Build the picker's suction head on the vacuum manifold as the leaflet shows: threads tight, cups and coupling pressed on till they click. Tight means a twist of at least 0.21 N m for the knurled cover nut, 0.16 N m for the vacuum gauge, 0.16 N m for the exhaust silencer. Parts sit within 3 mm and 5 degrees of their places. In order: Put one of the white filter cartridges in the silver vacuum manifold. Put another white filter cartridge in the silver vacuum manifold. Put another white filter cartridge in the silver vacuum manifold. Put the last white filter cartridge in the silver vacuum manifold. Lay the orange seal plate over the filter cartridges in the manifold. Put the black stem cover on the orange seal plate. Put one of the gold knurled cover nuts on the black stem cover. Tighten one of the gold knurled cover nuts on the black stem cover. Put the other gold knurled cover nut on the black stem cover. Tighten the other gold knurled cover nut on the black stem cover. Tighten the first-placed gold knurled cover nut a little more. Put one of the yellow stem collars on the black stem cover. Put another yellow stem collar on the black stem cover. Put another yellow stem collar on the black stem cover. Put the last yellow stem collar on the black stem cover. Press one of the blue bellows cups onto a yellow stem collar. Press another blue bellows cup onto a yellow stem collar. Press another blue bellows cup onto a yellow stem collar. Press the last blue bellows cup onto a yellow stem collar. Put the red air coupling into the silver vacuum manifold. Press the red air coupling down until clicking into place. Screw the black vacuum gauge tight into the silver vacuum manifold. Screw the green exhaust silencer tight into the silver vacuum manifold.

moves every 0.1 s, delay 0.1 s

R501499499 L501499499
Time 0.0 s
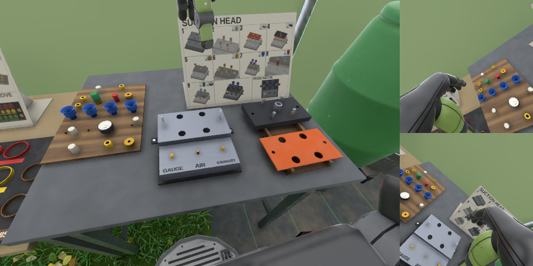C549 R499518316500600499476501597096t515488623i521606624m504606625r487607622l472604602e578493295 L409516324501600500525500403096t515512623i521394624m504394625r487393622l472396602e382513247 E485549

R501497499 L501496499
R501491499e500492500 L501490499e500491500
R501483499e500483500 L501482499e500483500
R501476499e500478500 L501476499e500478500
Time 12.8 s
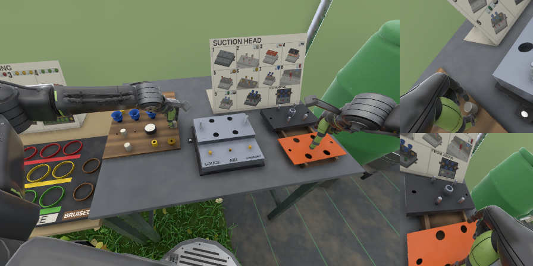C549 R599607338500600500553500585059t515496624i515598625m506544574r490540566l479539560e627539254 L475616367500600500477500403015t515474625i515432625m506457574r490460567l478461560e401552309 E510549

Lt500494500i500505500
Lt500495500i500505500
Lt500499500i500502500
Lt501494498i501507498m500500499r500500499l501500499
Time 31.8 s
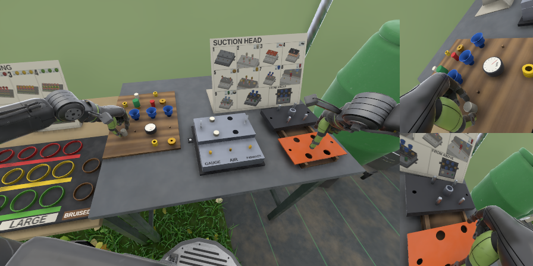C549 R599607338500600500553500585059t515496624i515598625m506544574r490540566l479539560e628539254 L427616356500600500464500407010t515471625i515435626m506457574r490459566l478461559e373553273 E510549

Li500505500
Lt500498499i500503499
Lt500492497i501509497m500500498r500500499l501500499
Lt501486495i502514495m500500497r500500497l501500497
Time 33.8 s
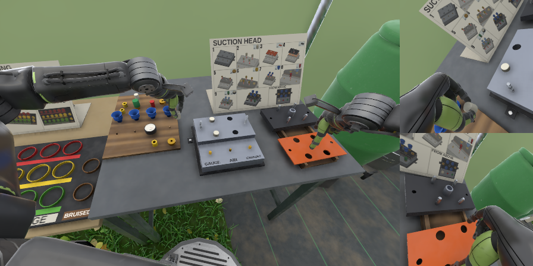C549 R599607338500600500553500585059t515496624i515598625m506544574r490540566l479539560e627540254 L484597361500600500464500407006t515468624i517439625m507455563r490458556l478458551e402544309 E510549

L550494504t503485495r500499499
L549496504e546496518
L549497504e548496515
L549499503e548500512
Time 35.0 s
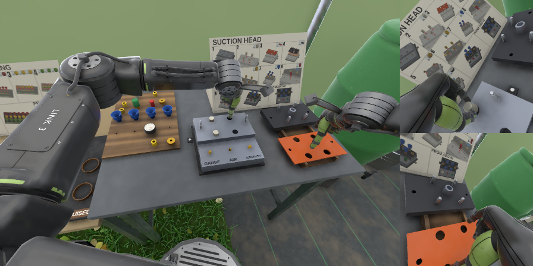C549 R599607338500600500553500585059t515496624i515598625m506544574r490540566l479539560e627539254 L531601365500600500465500406006t516468624i517439625m507455563r490457556l478458551e446545323 E510549

hold
hold
hold
L498498499
L497498499
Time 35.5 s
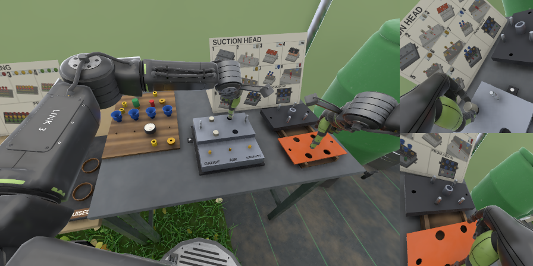C549 R599607338500600500553500585059t515496624i515598625m506544574r490540566l479539560e627539254 L531601365500600500464500407006t516468624i517439625m507455563r490457556l478458551e446545323 E510549

hold
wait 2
L499500499
L499501499
L499502499
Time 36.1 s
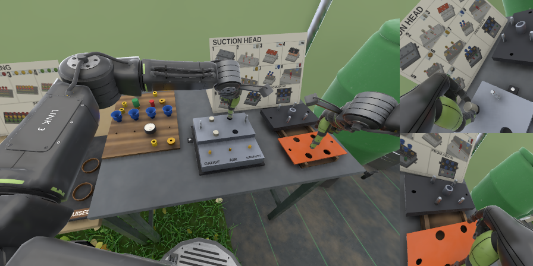C549 R599607338500600500553500585059t515496624i515598625m506544574r490540566l479539560e627539254 L530601365500600500465500407006t516468624i517439625m507455563r490457556l478458551e446545323 E510549

L499503499
L499503499
L499503499
L498503499
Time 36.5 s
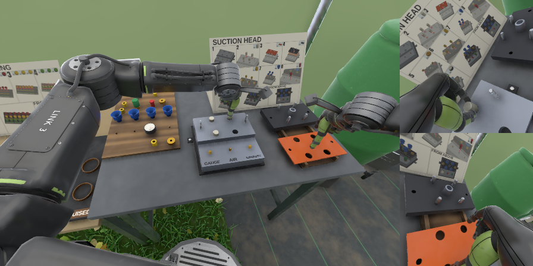C549 R599607338500600500553500585059t515496624i515598625m506544574r490540566l479539560e627539254 L530603365500600500464500407006t516468624i517439625m507455563r490457556l478458551e446546323 E510549

L498504499
L499504499
L499504499
L499504499t503485495
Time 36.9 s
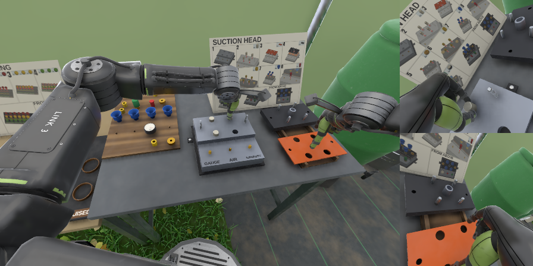C549 R599607338500600500553500585059t515496624i515598625m506544574r490540566l479539560e627539254 L530605365500600500465500407006t516468624i517439625m507455563r490457556l478458551e446547323 E510549

L499504499
L499502499
L499499499
hold
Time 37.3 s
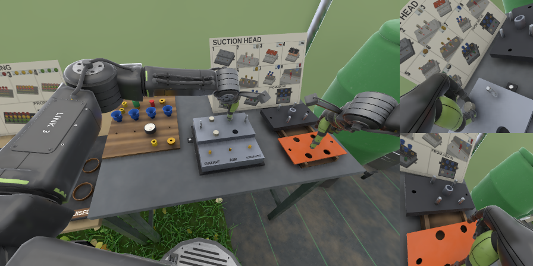C549 R599606338500600500553500585059t515496624i515598625m506544574r490540566l479539560e627539254 L530606365500600501465501406006t517468624i517439625m507455563r490457556l478458551e446548323 E510549

hold
hold
hold
hold
Lt501488497i501512496
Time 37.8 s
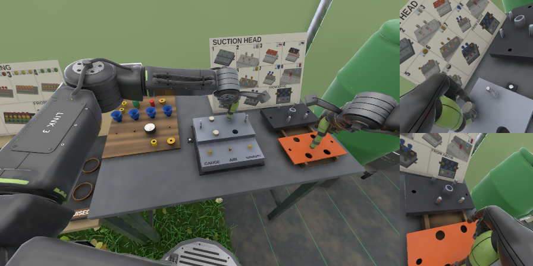C549 R599607338500600500553500585059t515496624i515598625m506544574r490540566l479539560e627539254 L530606365500600500465500407006t517468624i517439625m507455563r490457556l478458551e446548323 E510549

Lt500495499i500505499
Lt500501500i500499500
Lt500503500i500497500
Lt500504500i500495500
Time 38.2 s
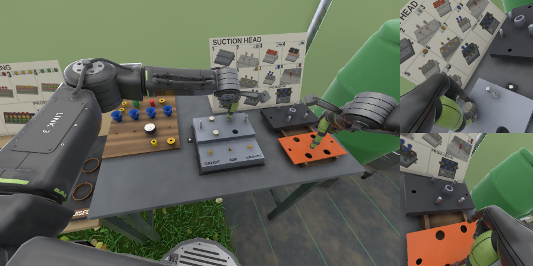C549 R599607338500600500553500585059t515496624i515598625m506544574r490540566l479539560e627539254 L530606365500600500464500407008t517470625i516437626m507455563r490457556l478458551e446548323 E510549

hold
Li500497500
hold
L498498500i500498500
L497490500
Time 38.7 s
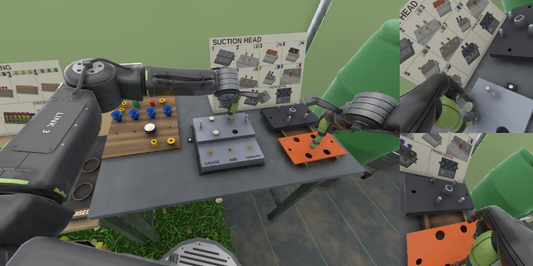C549 R599607338500600500553500585059t515496624i515598625m506544574r490540566l479539560e627539254 L530606365500600500464500407013t517473624i516434625m507455563r490457556l478458551e446548323 E510549

L494480502t500501500i500498500m500501502r500501502l500501501
L481480508500498500500t499502500m500501506r500502504l500501504
L465484514500496500500i499500500m500502507r500502507l501502506
L455490518500495500500t499501500i499500500m500501507l500500504e468494496
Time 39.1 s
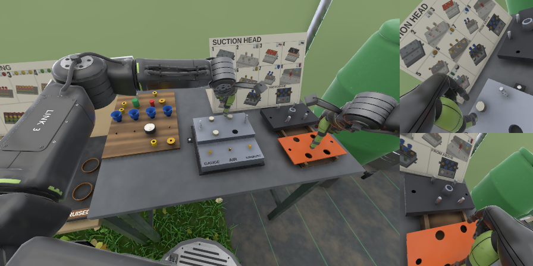C549 R599607338499600500553500585059t515496624i515598625m506544574r490540566l479539560e627539254 L524600368500600500466500406015t516474624i516432625m507456567r490459559l478459553e442545323 E510549

L452495521500493500500m500500505l500500503
L452498521500492500500t499500500m500500502r500500502l500500502
L453499520500491500500m500499502r500500502
L453500520500491500500r500500502l500500501
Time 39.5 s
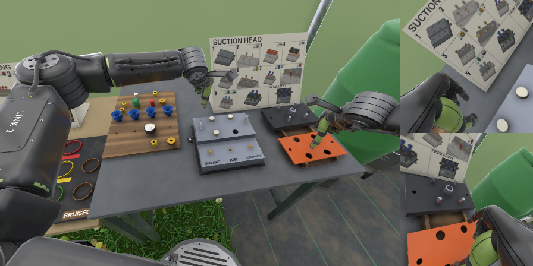C549 R599606338500600500553500585059t515496624i515598625m506544574r490540566l479539560e627539254 L504597377500600500477500403015t515475624i515432625m507457573r490460564l478460558e429544321 E510549

L452501521500490500500r500500502l500500501e478500493
L452501521500489500500e482499494
L452501521500489500500e482501493
L452503521500489500500l501501501e485502494
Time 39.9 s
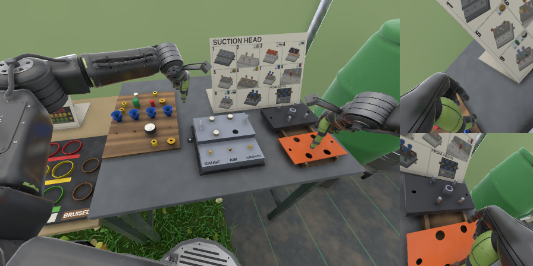C549 R599607338500600500553500585059t515496624i515598625m506544574r490540566l479539560e627540253 L484598386500600500492500400016t515475624i515432625m507456574r490460566l478460559e419545318 E510549

L452504521500489500500
L452502521500490500500
L453503520500490501500
L453504520501490501500
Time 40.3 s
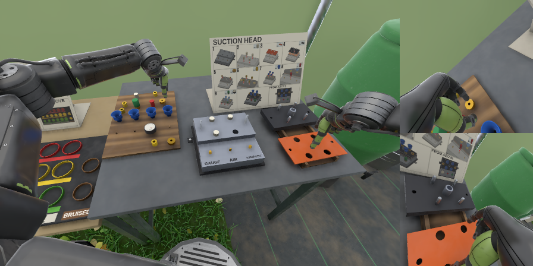C549 R599606338500600500553500585059t515496624i515598625m506544574r490540566l479539560e627539253 L463600396500600499508499400016t515475624i515432625m507456574r490460566l479461560e412546315 E510549

L453503520501490500500
L453503520501491500500e497503498
L453504520500492500500e501503500
L455504520500493500500e505504502
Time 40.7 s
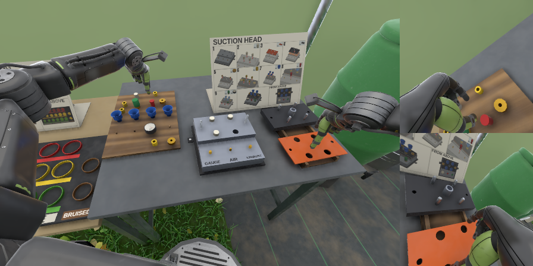C549 R599606338500600500553500585059t515496624i515598625m506544574r490540566l479539560e628539253 L442602406500600500522500403016t515475624i515432625m507456574r490460566l479461560e410548314 E510549

L460504518501495500500
L469503514501497501500
L477501509
L487500504
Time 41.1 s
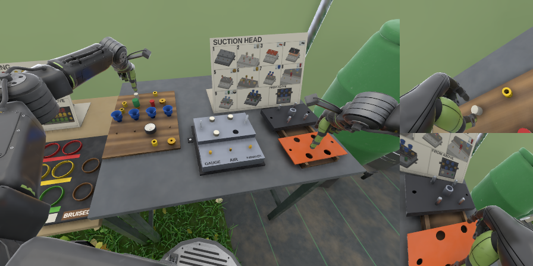C549 R599607338500600500553500585059t515496624i515598625m506544574r490540566l479539560e628540253 L426604413500600500529500404016t515475624i515432625m507456574r490460566l479461560e412551315 E510549

hold
hold
hold
hold
L501498499
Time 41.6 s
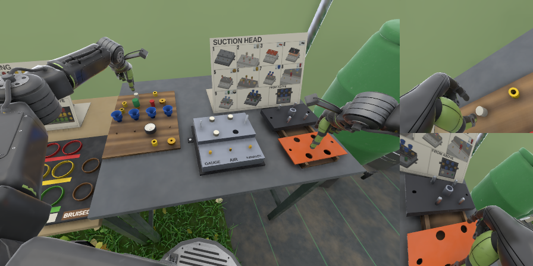C549 R599606338500600500553500585059t515496624i515598625m506544574r490540566l479539560e628540253 L424605414500600500529500404016t515475624i515432625m507456574r490460566l479461560e413551315 E510549

L502498499
hold
hold
hold
L500510498
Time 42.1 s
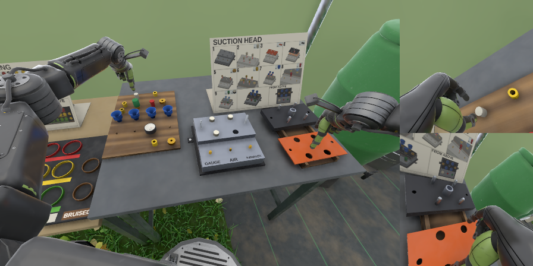C549 R599606338500600500553500585059t515496624i515598625m506544574r490540566l479539560e628539253 L424604414500600500529500404016t515475624i515432625m507456574r490460566l479461560e413551315 E510549

L500520498
L500522499
L500517499
L500513498
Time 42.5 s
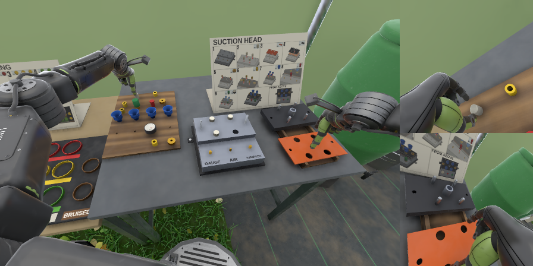C549 R599606338500600500553500585059t515496624i515598625m506544574r490540566l479539560e628539253 L425611414500600500529500404016t515475624i515432625m507456574r490460566l479461560e413555316 E510549

L500509498
L500504499
hold
hold
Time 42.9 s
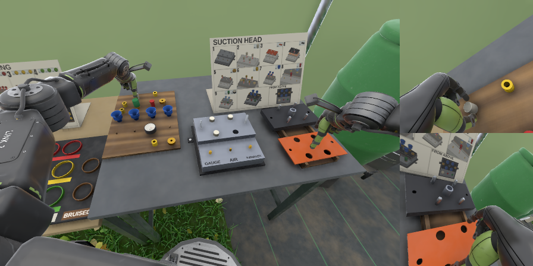C549 R599606338500600500553500585059t515496624i515598625m506544574r490540566l479539560e628539253 L425616414500600500529500404016t515475624i515432625m507456574r490460566l479461560e414557316 E510549

Lt500495500i500505500
hold
Lt500495500i500505500
Lt500495500i500505500
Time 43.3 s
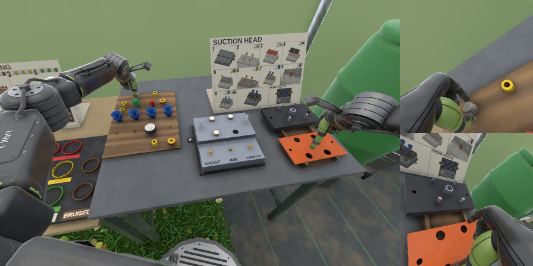C549 R599606338500600500553500585059t515496624i515598625m506544574r490540566l479539560e628540253 L425616414500600500529500404009t515471625i515436625m507456574r490460566l479461560e414557316 E510549

Lt500495500i501505500
Lt500497499i500503499
Lt500491497i501509497m500500498r500500498l500500498
Lt501485495i502514495m500500497r500500497
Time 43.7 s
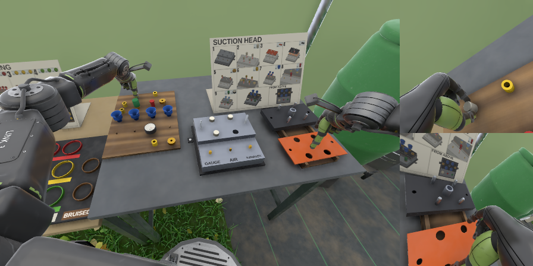C549 R599606338500600500553500585059t515496624i515598625m506544574r490540566l479539560e628540253 L425616414500600500529500404007t515469625i515438626m507456574r490460566l479461559e414557316 E510549

L500497498t501484495i502515495m500500497l501500497
L503491497i503516495m500500497r500500497
L507483495m500500497r500500497l501499497
L518480488t502484495m500500497r500500497
